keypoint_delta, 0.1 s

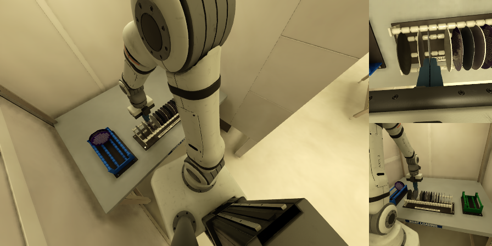R -199 535 374, 0 100 0, 68 0 73, 0. Camera 682, 0 84 55, 100 0 0

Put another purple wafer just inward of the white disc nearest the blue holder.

R500507500500501500500501500
